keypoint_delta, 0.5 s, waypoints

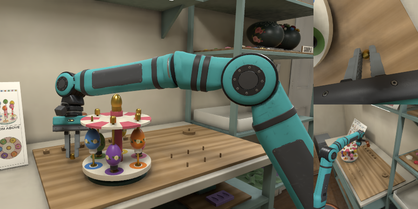R -270 275 711, 6 96 -27, -98 0 -19, 15. Base. Camera 318, 0 16 99, 100 -1 0

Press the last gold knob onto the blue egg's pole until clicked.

R524308495484501497513501503 B500500500
